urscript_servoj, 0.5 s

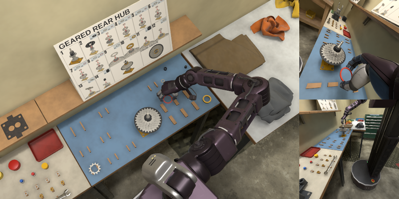R joints 35 83 -65 102 114 -35 -53, 389 -326 952, -3 5 -100, 66 75 2, 37, tips 12 14 105, 20 64 105, 5 64 105, -8 35 51, -18 34 46. Torso joints 785. Base. Camera 14 114 2256, 30 -26 -92, -67 -74 -1
servoj([0.6158, 1.4566, -1.1306, 1.7755, 1.9895, -0.6072, -0.9272])
rq_move(137)
set_thumb([0.012, 0.014, 0.105])
set_index([0.020, 0.064, 0.105])
set_middle([0.005, 0.064, 0.105])
set_ring([-0.008, 0.035, 0.051])
set_little([-0.018, 0.034, 0.046])
set_torso([0.785])
set_base([0.000, 0.000, 0.0000])

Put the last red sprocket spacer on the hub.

servoj([0.7263, 1.3630, -1.1145, 2.0787, 1.4852, -0.6824, -0.2256])
rq_move(184)
set_thumb([0.013, 0.019, 0.105])
set_index([0.019, 0.062, 0.105])
set_middle([0.005, 0.061, 0.104])
set_little([-0.018, 0.033, 0.046])
set_base([0.000, 0.000, -0.0001])
